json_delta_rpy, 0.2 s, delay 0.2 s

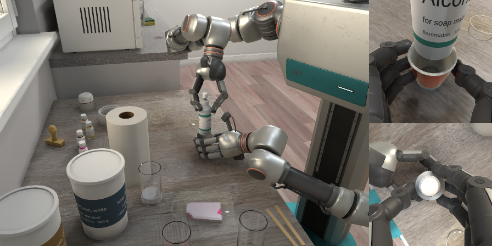R 406 -193 163, 42 32 -85, 61 -79 0, 33, tips 0 -26 145, 23 11 147, 0 24 147, -23 14 146. L 409 -182 42, 19 -90 -39, -98 -21 0, 45, tips 0 33 145, 23 -31 147, 0 -30 147, -23 -26 146. Base. Camera 955 465 583, -51 -71 -49, -81 58 0

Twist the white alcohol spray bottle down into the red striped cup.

{"right": {"position": {"x": -0.1, "y": -1.0, "z": -6.5}, "rotation": {"roll": 0.1, "pitch": 0.0, "yaw": 5.3}, "grip": 0.14, "thumb": {"thumb_x": 0.0, "thumb_y": 1.1, "thumb_z": 0.0}, "middle": {"middle_x": 0.0, "middle_y": -1.1, "middle_z": -1.0}, "ring": {"ring_x": 0.0, "ring_y": -1.1, "ring_z": -0.1}}, "left": {"grip": 0.24}}
